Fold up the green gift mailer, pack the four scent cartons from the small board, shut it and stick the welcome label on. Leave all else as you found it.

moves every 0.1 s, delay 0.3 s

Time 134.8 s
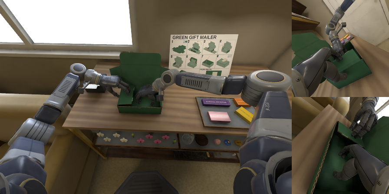C550 R499635352500600500403500525058t516510624i524584625m506582625r490541564l479539558e589562310 L468619354547588498412547503051t515486625i524421625m506420625r490460566l479461560e404596286 E497550

L494502500499500494500i500506500m500506500
L495502501t500498500m500502499
L497502501500500500500t500491499i500503499m500504498r500500499l500500499
L500502501500500507500t501490499i499505499m500506498r500500498l500499498
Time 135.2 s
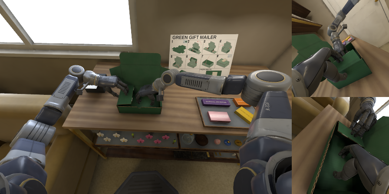C550 R499635352500600500403500525058t516510624i524584625m506582625r490541564l479539558e589562310 L466619354553585498415553503042t515486625i524430626m507427626r490460566l479461560e404598286 E497550

L502503500501500515500
L504503500501500519500r500500498e493484506
L505503500501500519500l500500499e494481508
L505503500501500518500i500503499
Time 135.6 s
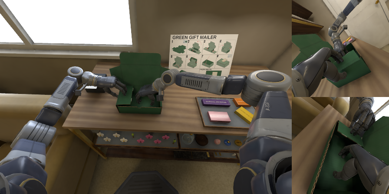C550 R499635352500600500403500525058t516510624i524584625m506582625r490541564l479539558e589562310 L465619354552585498415552503034t515481624i524432625m507430625r490460565l479461559e404598286 E497550

L505504500501500518500t500495499i500505499m500504499
L505506500500500519500m500504500
L504508500500500520500
L504510500501500520500
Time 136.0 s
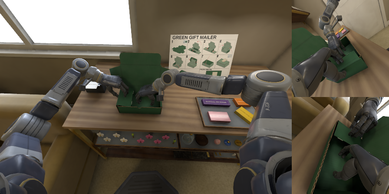C550 R499635352500600500403500525058t516510624i524584625m506582625r490541564l479539558e589562310 L466620354530595499405530503030t515478624i523434625m507433624r490460563l479460557e402590289 E497550

L504511500501500520500t500496500i500503500m499502500r500499499e507481514
L503514500501500520500e510482515
L503516500501500519500m500501500l500500499e513487514
L502511500500500512500e510493509
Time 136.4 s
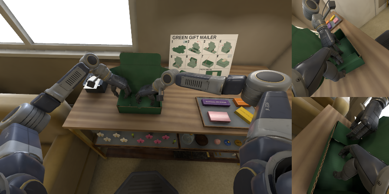C550 R499635352500600500403500525058t516510624i524584625m506582625r490541564l479539558e589562310 L466623354498600500400498503024t515476623i523438624m507436624r490460563l479460557e403583294 E497550

Lt500493499i500504500m500503500r500500498l500500498e504497504
L500502500500501501500t501492498i500504499m500504499r500500497l501499498
Lt500494499m500502500l501499498
L499502500t501492498i499504499m500503499r500499498l500499498
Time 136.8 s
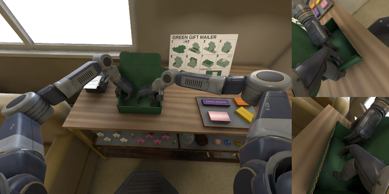C550 R499634352500600500403500525058t516511624i524584625m506582625r490541564l479539558e589562310 L466628354473596501404473503022t515475624i523439625m506437624r490459562l478460556e407577299 E497550

L498501500t501488498i499505499m500505499r500499500
L496501500t501487497i499506498m500505498l500500501
L495501500t501486497i499507498m500506498
L495501500i499508498m499508497r500501501
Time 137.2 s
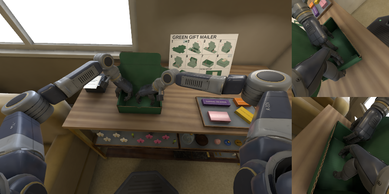C550 R499634352500600500403500525058t516511624i524584625m506582625r490541564l479539558e589562310 L467627354472596501404472504021t515475624i524440625m506438625r490459559l479459554e408576300 E497550

L495501500t501486496i498509497m499509496
L495501500t501485496i498510497m499510496
L495501500
Lt501484495i499512496m500511495
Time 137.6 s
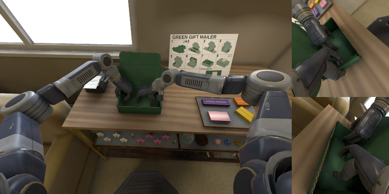C550 R499634351500600500403500525058t516511624i524584625m506582625r490541564l479539558e589562310 L466627354473596501404473504020t516473624i524439625m507437625r490458560l478459555e407576299 E497550

L495501500t502483495m500512495
L495501500499499500500t502482494i498513495m500513494
L494500500499500496500
L493500500499500491500t502480493i497514495m499514494r499499499l500500499
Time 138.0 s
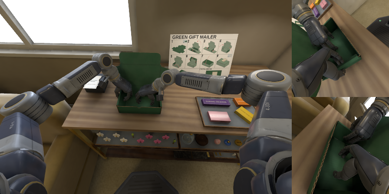C550 R499634351500600500403500525058t516511624i524585625m506582625r490541564l479539558e589562310 L466627354473596501404473504019t515472624i524439625m506437625r490459561l478459555e407576299 E497550

L493499500500500489500
L494499500500500488500t502481494i498515495
L496499500499500488500t503479493i498518494m499515494r500500499
L497498500499500487500t503480493i497518494m499514494
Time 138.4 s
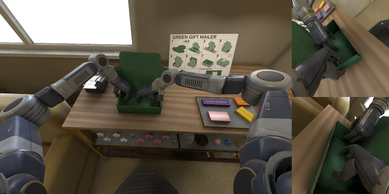C550 R499634351500600500403500525058t516511624i524585625m506582625r490541564l479539558e589562310 L465627354482598500402482503015t515469623i523439625m507439625r490459560l478459554e405579297 E497550

L498498500499500485500t503479492i497516494m499513494e495512490
L498498500499500484500t503477491i497516493m499512494l501500499
L497498500499500484500t504476490i497517493m499513494r500499499
L498499500500500485500t504474489i496518492m498515493
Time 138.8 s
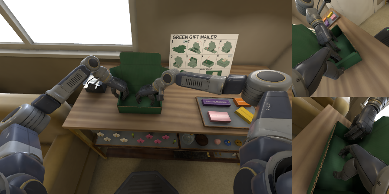C550 R499634351500600500403500525058t516510624i524584625m506582625r490541564l479539558e589562310 L464627354501600500400501504004t515464622i523445625m506445623r490459559l478459554e403584293 E497550

L499499500500500491500
Lt504473488i499520491m497516491r500500499
Lt504472487m496517490
Lt504471486i498521490m498517489l500500499
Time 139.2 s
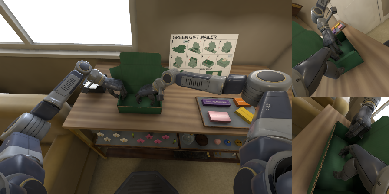C550 R499634351500600500403500525058t516510624i524584625m506582625r490541564l479539558e589562310 L464627354523597499403523503003t515464622i521446625m509445625r490458558l479459553e402591288 E497550

Lt506470485i498521489
hold
Lt506468484i497522488m500518488r500499499l500499500
L502501500500500506500
L503504500500500513500t505467482i495522488m499519487l500499499
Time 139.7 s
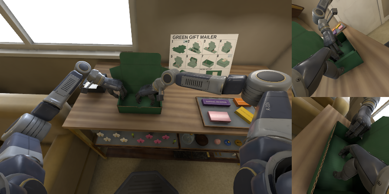C550 R499634351500600500403500525058t516510624i524584625m506582625r490541564l479539558e589562310 L464627354524597499403524504003t515464622i522446625m505446625r490458558l478459552e402592288 E497550

L504506500500500516500
L503509500501500515500t505465481i495523488m498519488
L502513499500500508500t505463480r500500499e501495503
L500517499499500501500
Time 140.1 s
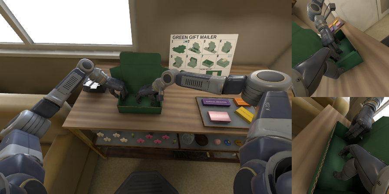C550 R499634352500600501403500525058t516510624i524584625m506582625r490541564l479539558e589562310 L464627354512599499401512504003t516464622i524447625m507446624r490457557l478458552e402589290 E497550

L499518500499500499500t506461478i496521489
hold
L499518500499500500500
hold
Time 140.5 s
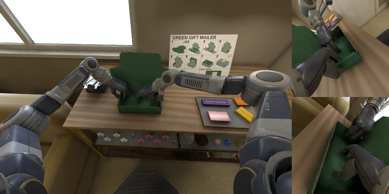C550 R499635352500600501403500525057t515511624i524584625m506582625r490541564l479539558e589562311 L465628355503600500400503503003t515465622i522447625m506447623r490457556l478458551e402586293 E497550

Lt506464481i496520490m499516491
L499520501499500499500t504471486i497516492m499513493
L499521500498500497500t503478492i498512495m499509496
L498521499t502482494i496509496m499507497
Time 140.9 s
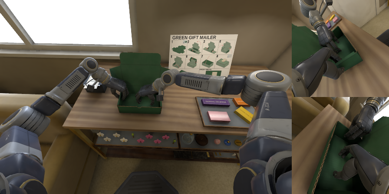C550 R499635352500600501403500525057t515511624i524584625m506582625r490541564l479539558e589562311 L464628355504600501400504503002t515465622i522447625m506447623r490457556l478458551e402586293 E497550

Lt501484495i494506497m499505498
Lt501486496i497506498m500504499
Lt501487497m500503499
Lt501489497i499505498
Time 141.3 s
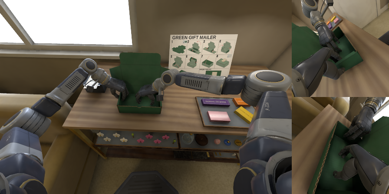C550 R499635352500600501403500525057t515511624i524585625m506582625r490541564l479539558e589562311 L465628355507600501400507503004t516467623i525448625m506448623r490457555l478458551e402588292 E497550

L498519499498500500500t500492498i499503499m500501500
L498521499t500494498i499502499m500500501
L497523499t500495499
L497525499t500495499i500501500m500499500r500500502
